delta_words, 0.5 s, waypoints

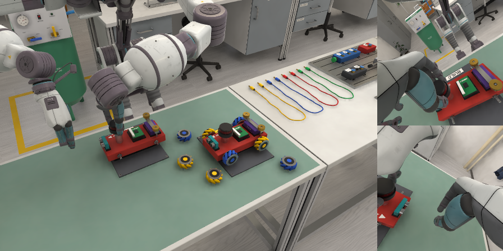R -390 647 702, 1 100 1, 42 1 -91, 4, tips 21 41 154, 24 76 155, 8 54 93. L -254 649 782, 1 100 1, 49 0 -87, 41, tips 21 -25 153, 34 -86 155, 8 -88 154. Base. Camera 780, -1 64 77, 100 1 0

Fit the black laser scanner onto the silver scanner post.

R right 0 open 1t500499500i499501500m500500500 L right 2 down 12 tipaway 0 close 15t506453483i496527492m500522492 B500500500
